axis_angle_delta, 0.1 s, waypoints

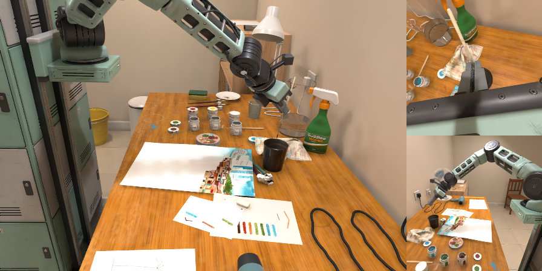R 830 -299 200, 62 33 -71, 48 -88 0, 4. Camera 556 -1090 508, 5 89 -45, 100 -4 3

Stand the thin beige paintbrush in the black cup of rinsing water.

position: 0.0 0.0 -4.0; rotation: -0.63 0.63 0.45 0.3; gripper: 0.0
